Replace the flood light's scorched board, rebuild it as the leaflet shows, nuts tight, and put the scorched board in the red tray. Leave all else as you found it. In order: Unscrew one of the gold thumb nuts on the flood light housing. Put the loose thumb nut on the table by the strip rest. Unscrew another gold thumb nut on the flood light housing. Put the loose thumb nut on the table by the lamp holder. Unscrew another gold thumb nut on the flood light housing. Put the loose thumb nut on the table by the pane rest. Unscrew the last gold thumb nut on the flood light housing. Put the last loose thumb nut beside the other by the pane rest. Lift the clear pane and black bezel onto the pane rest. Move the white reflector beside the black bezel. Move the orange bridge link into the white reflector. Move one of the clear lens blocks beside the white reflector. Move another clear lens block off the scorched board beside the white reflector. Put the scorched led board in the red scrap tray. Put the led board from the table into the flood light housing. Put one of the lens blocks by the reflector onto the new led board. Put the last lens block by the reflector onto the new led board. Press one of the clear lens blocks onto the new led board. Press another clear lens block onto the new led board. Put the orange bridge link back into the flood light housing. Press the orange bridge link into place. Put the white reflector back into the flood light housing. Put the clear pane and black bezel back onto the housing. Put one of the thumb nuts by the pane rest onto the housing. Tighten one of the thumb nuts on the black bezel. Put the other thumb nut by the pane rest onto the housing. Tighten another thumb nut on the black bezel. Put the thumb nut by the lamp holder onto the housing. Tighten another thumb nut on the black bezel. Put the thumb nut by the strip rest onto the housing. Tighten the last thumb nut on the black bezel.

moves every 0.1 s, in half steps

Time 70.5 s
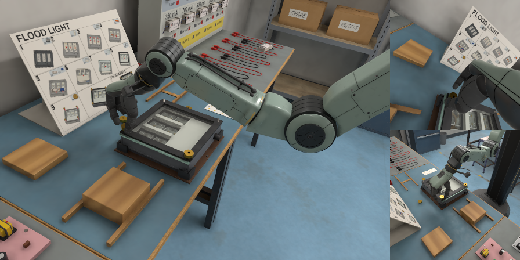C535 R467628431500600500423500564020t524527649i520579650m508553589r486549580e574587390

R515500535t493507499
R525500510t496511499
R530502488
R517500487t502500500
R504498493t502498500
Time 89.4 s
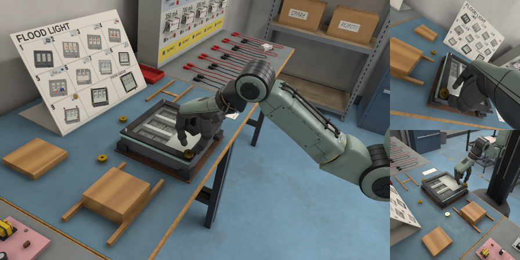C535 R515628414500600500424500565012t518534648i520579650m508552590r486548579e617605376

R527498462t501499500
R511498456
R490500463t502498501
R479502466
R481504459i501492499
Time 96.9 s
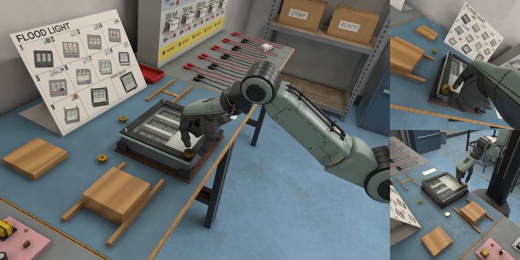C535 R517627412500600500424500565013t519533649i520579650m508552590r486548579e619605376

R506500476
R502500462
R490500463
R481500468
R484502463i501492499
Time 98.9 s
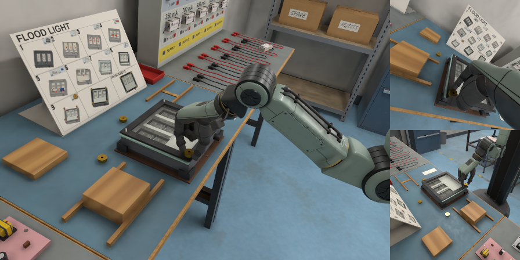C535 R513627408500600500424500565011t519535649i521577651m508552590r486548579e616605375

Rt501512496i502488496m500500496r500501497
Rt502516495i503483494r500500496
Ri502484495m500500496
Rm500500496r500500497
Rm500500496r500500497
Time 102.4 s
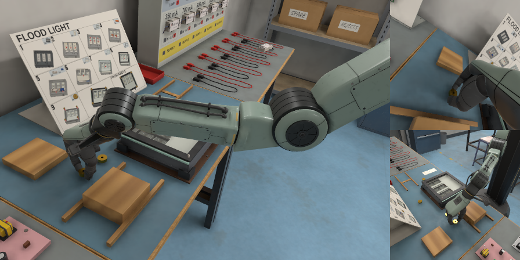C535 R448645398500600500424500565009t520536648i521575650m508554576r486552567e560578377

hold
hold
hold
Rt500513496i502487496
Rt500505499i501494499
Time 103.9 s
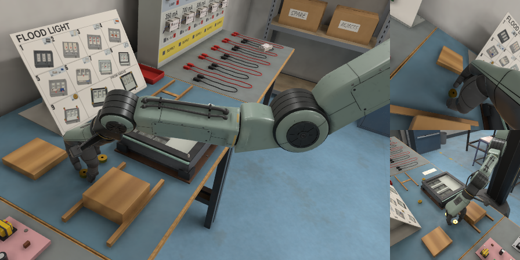C535 R449645398500600500424500565020t520529649i520585650m508552584r486548577e560578377

R498452501i500499500m500501504r500500503
R500426500i500497501m500500503r500500502
R502414499m500500503
R499422498i500498500
R499442498m500500502
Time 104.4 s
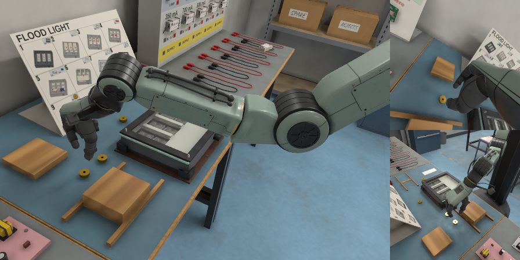C535 R449625398499600500424499565019t520529649i520583650m508552589r486548580e560579377

R498468501
R500488500
hold
R500500500
hold
Rt500497501i500504501m499500503
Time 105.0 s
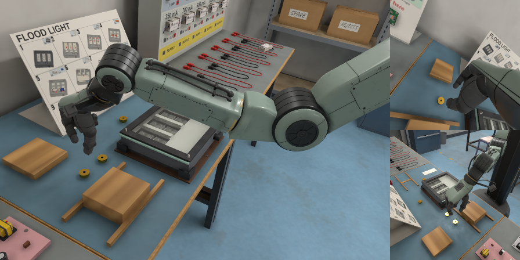C535 R448623398500600500424500565019t520529649i520583650m508552590r486548580e559578377

Rt499486502i500516502m499500518
Rt500472501i503529501m498520544
Rt500466498i507533498m498556553
Rt501472497i509524497m499568536
Rt500485497i508512497m502544513
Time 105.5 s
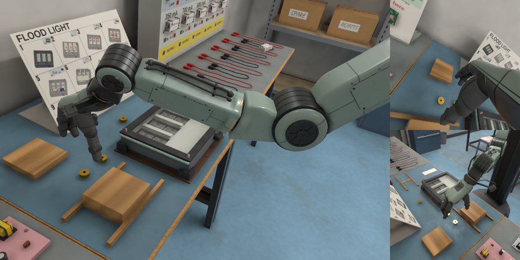C535 R448623398500600500424500565109t520490648i528624650m506612650r486548580e559578377

Ri504504499m503523501
hold
hold
hold
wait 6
R515508502509488485500t500508501i500497500m500497499
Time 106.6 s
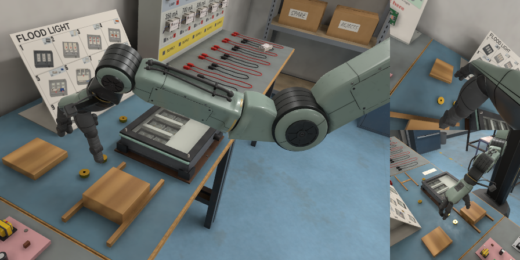C535 R448623398500600500424500565115t519487647i530624650m509626650r486548580e559578377

R530514503515474471500t500512501i500494500m500494499
R534516503518466466500t500513501i500492500m500491500
R538514504519464462500t500511500i500492499m500490500
R541512506518462460500t500510500i500492499m500489500
R541510506517462461500t500511500i501491500m500489500
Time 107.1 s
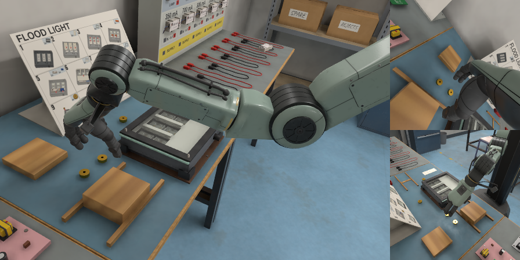C535 R458626400526595518411516544090t519504648i530612650m508614650r486548580e557576376

R541508506516462459500t500511500i501490500m500490500
R539502508514460459500t500511500i500489500m500490500
R537498509512460460500t500511500i500489500m500490500
R537498507510460458500t500509500i500490500m500489500
R537496507508460459500t500508500i500490500m500489500
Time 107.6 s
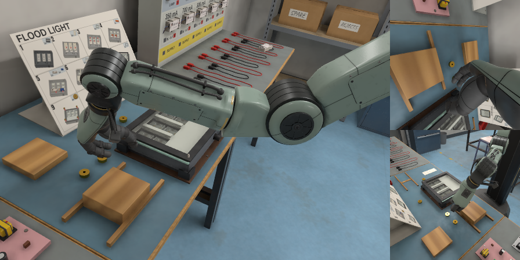C535 R471626403548574547414550510053t519523649i531594650m508595650r486548580e554573375

R537492507506460459500t500508500i500490500m500489500
R535488507503460458500t500507500i500495500m500490500
R531486506503462458500t500502500i500495500m500495500
R529486507501462458500t500502500i500495500m500497500
R528486505499460457500t501508498i499494499m500496499r500500499
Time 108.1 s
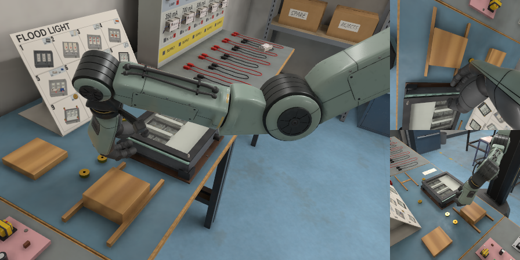C535 R480622406551552569441579484033t519530649i531582650m508582650r486548580e552570374

R528484505497460457500t500499500i500499500m500499500r500500501
R526482504495462458500t500503500i500497500m500498500r501500500
R520484505496468462500t500497501i500501501m500501501r500500501
R516486504496476470500i500501500
R509494502498486484500m500501500
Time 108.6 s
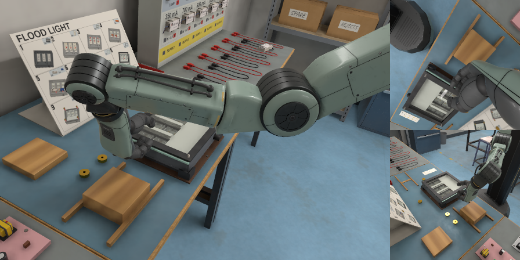C535 R486618408542538582479592468028t520533648i530580650m508580650r487548580e550567373

R502498499
hold
hold
R503520505494502502500
R507542513491500504500
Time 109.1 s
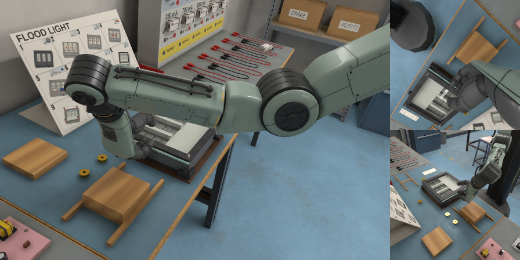C535 R487619408540539583483592465030t520532649i531581650m508581650r486548580e550568373

R509554518491500504500
R509554518491500504500
R508542514491500504500
R510528514493500504500
R507510513
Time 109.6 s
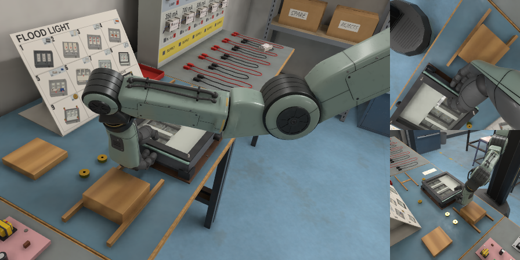C535 R489631412539546580480589459030t520532649i531581650m508581650r486548580e554572377

R505496511502500499500
R502486506504500499500
R501482502505500497500
R500476500511500495500i500499500
R500474500516500492500i500498500
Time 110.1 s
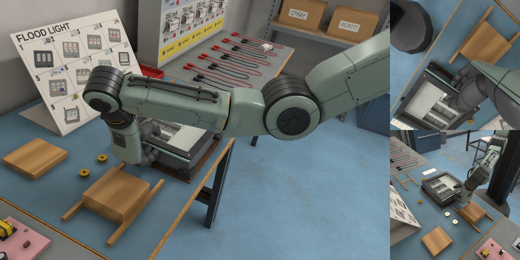C535 R490628414540542582482591462032t520532649i531583650m508583650r486548580e554572377

R502476501522500490500m500497500
R504478507524500490500i500497499
R505482513522500490500i500497499m499497499
R508486516520500491500
R512490522516500492500
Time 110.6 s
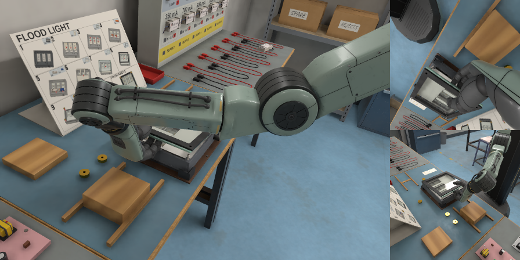C535 R491622417543521588491598482030t520531649i531581650m508581650r486548580e550567373

R513492526511500495500
R513496527509500496500i499498500
R513498526511500495500
R507498517m501498500
R502498506
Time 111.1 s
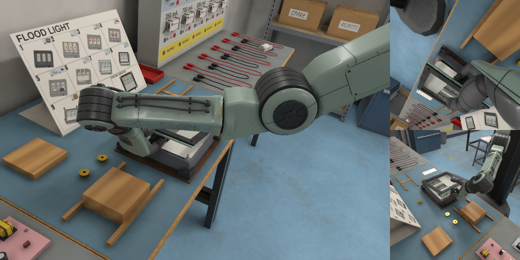C535 R494621422543511589495599491030t520531649i530580650m508581650r486548580e550568374

R503498503
hold
hold
Rt500502500i500499500m500499500
Rt500505500i501500500
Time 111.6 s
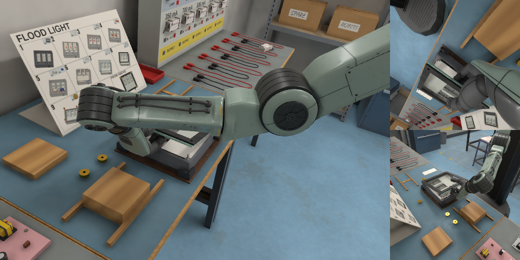C535 R494620423543511590495599491030t520532649i530580650m509580650r486548580e550568374

Rm499500500
Rt500505500
Rt500504500
Rt500504500i499500500m500499500
Rt500504500
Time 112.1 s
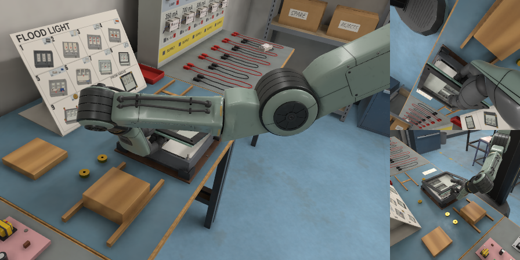C535 R494620423543510590495599491022t520540649i531581650m508581650r486548580e550568374

Rt499504500
Rt499504500i500499500
Rt500504500
Rt500504500
Rt500504500
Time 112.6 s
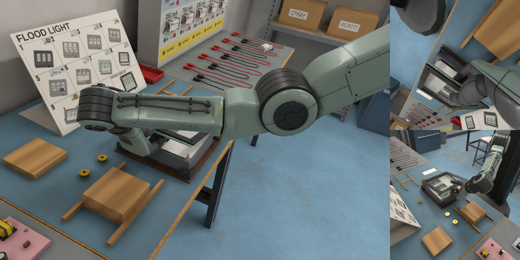C535 R494620423543510590495599491017t520545649i531581650m508581650r486548580e550568374

Rt500504500
Rt500504500
Rt500503498i500496499m500497499r500500499
Rt502515493i499490497m500490496r500500497
Rt504528486i498483495m499483494r500500496
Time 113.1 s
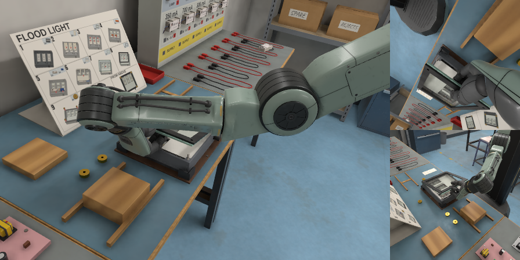C535 R494620423543510589495599491002t520555646i530577649m508577649r486548577e550568375

R500500500t505533481i497480493m499481492r500500496
Rr500500497
Rr500500497
Rr500501497
Rr500501497
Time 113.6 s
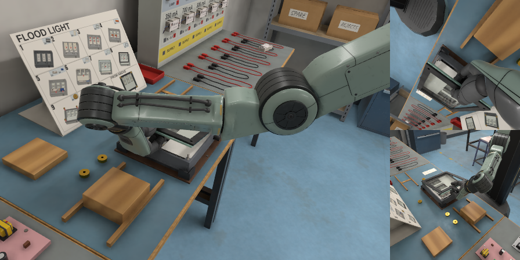C535 R494621423544512589495599490000t520557645i530576649m508576648r486549572e550568375

Rr500501497
hold
Rr500501497
R499496498
R499490498507498496500
R499482496513498495500
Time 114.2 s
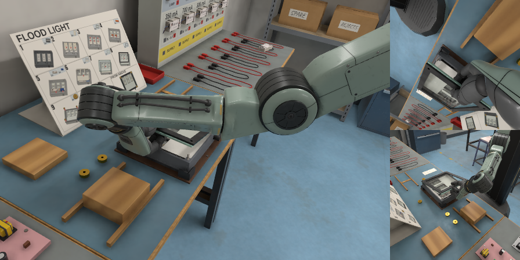C535 R494620423543510590496599491000t521557645i530576649m508576648r486551568e550568375

R498478494513500495500
R497476495513500495500
R497476495515500494500
R496478491515500494500t502530482i498479493r500501500
R496484493
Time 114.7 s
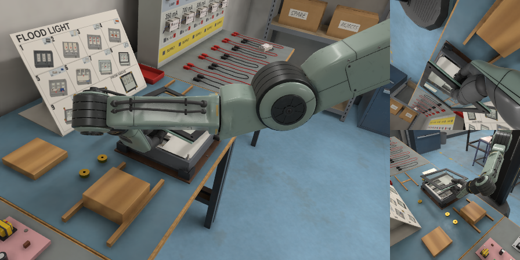C535 R493615422544499590501600501000t521557645i530577649m508575648r486551568e547564372

hold
R505496503
R505496503504500499500t502528484
hold
hold
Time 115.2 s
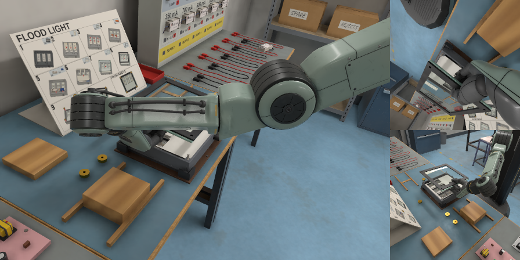C535 R494614422543497590501600503000t521558644i530576649m508575648r486552568e547564372

R502498499503500497500
hold
R499496488502496499500
R494496462499488498500
R494496439499482496500
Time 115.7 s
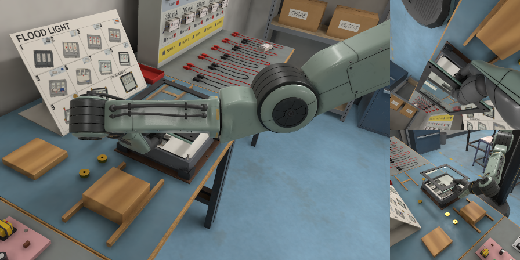C535 R493614419540498592502600502000t520558644i530576649m508575648r486552568e548565370

R491492428497478497500
R491492428497478497500
R492494430497478497500
R492494430499478496500
R492496430499478498500
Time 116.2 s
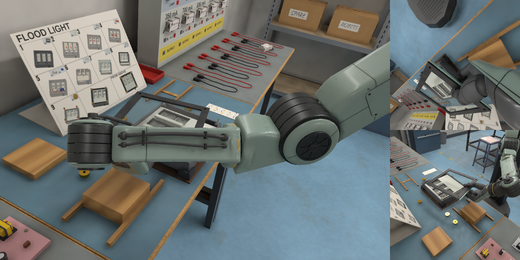C535 R489613399519502598504600497000t520558644i530576649m508575648r486552568e556573360

R490496430499478498500
R490500430499478498500
R490500430499478498500
R490502432499476498500
R493504434499476498500
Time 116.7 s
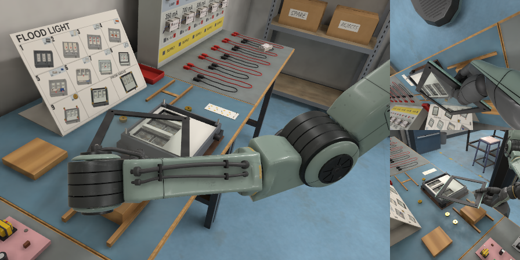C535 R485613380497505600506600495000t520558645i530576649m508575648r486552568e561576350

R493506434499478498500t502527484
R490506432500476500500
R489506435500476500500
R490510437500478500500
R491514440500478500500
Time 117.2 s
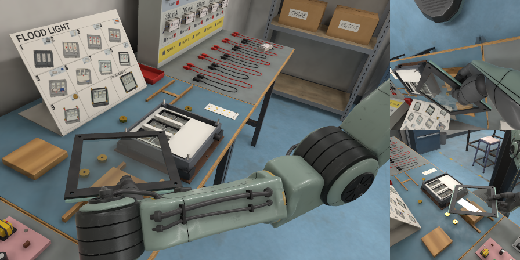C535 R481616363478508597508599494000t520558645i530576649m508575648r486552568e565577343

R494524454500482500500
R497536474500490500500
R499540490
R499540498
R502534499
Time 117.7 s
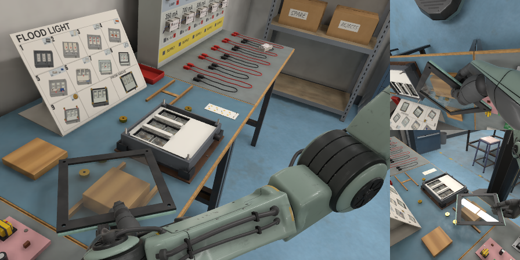C535 R479626354467509594510599494000t520558644i530575649m508575648r486552568e565576339

R502524499
R502512499501498502500
hold
hold
R500498500t501527485
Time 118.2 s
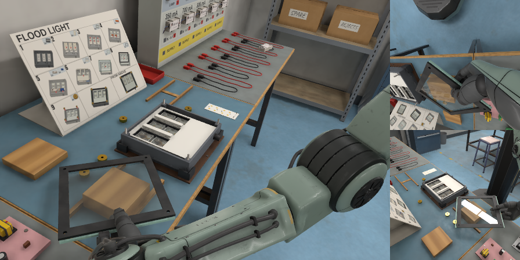C535 R479630354467509594509599493000t520558645i530575649m508575648r486552568e565576339

hold
hold
hold
hold
R503496503
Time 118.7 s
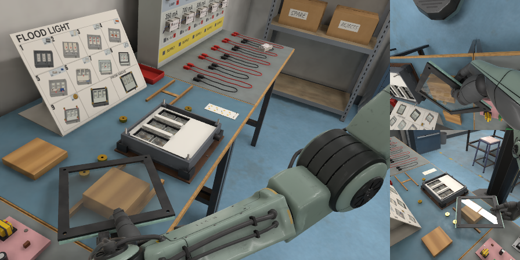C535 R479630354467509594509599493000t520557645i530575649m508575648r486552568e565575339

hold
hold
R499496498
hold
R502498499501500502500t501521489i499486495m500489495
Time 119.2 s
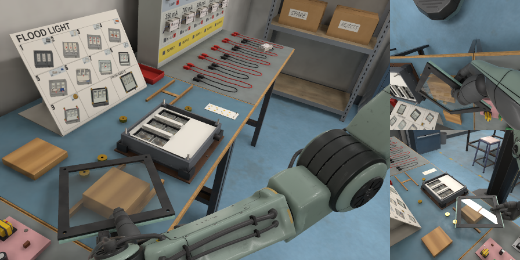C535 R479630354467509594509599493000t520557645i530575649m508575648r486552568e565576339

Rt500507497i500495499m500496499
Rt500499500i500501500m499500500
Rm499500500
Ri499501500m500500499
R501500502t500500499i500501500
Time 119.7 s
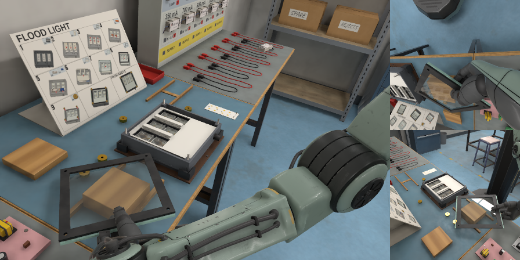C535 R480630354467509594509599493003t520555645i530577649m507577649r486552568e566576340

Rt500498500i500503500m500502500
Rt500487501i500508500m500507500r500498503
R500498500t500480503i500511501m501509501r500497505
Rt500481503i501510501m501509501r500496507
R500500500498500501500i501507500m501506501r500499510
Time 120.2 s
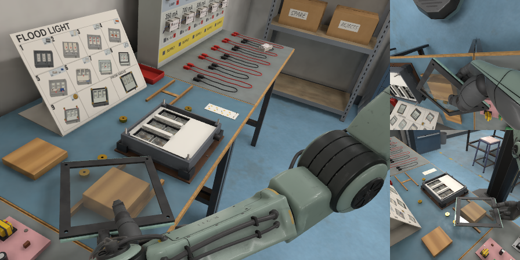C535 R479630354467509594509599494033t520537648i530591650m508588650r486548573e566576340

R501504504488502501500t500494501r500500510
R502508506478504502500i501500500r500500508
R502510506475502500500i500498500m500498500r500501505
R501514504474500496500i500497500m500496499r500500503
R504514491478500493500i500496500m500496499
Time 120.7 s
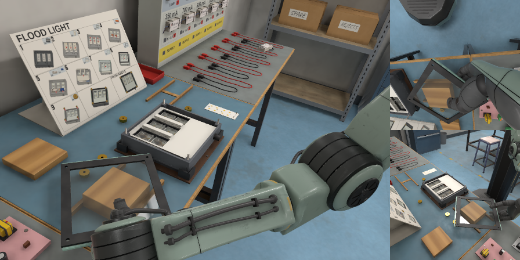C535 R480633355468526591509596475041t519531649i531592650m509590650r486549585e568580345

R507512480481502492500i500496500m500497500r500500497
R511506464486502495500i500496500r500500495
R516500452491500498500i500497500m500498500r500500495
R521494445i500497500m500498500
R521484445498500499500i500497500m500497500
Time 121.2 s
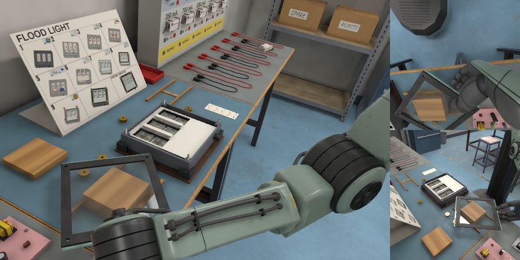C535 R483635344469537587512593465036t519531649i531586650m509586650r486548580e569580342

R515456457i500497500m500497500
R509430471495500497500i500497500m500497500
R506426482493502498500
R505440488495502497500i500498500
R502466493498500499500
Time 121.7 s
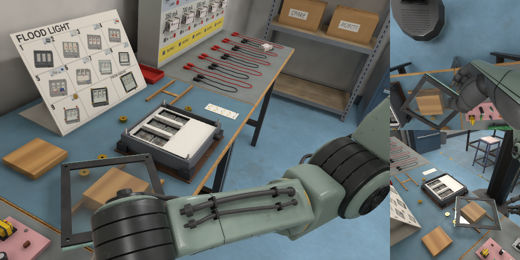C535 R486620336470542586514591460032t519531649i531582650m509582650r486548580e569578339

hold
hold
hold
hold
hold
R488498526491506498500t500496500i500504500m500503500
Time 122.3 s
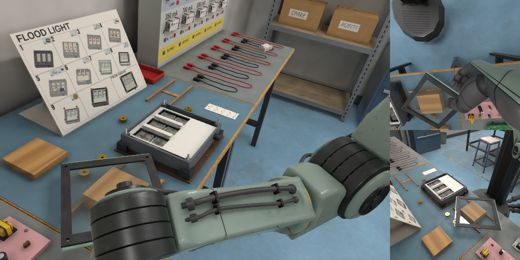C535 R486618336470542585514591460032t519531649i531582650m509582650r486548580e569578339

R477498556482514496500t500492500i500508500m500507500
R470500582476518496500t500490500i500510500m500510500
R469502595474520494500t500489500i500510500m500510500
R473502600472520495500t500489500i500510500m500510500
R479502601472520495500t500489500i500511500m500510500
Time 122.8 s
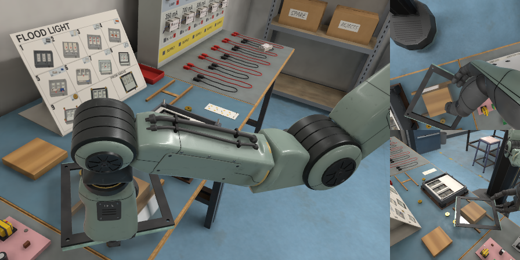C535 R480619357486561578510579439060t519517649i531596650m509596650r486548580e561577353

R484504604472520497500t500489500i500511500m499511500
R488504604470518497500t500489500i500511500m499511500
R495502607471518499500t500491500i500508500m500509500
R501502607471520499500
R509502605471520499500
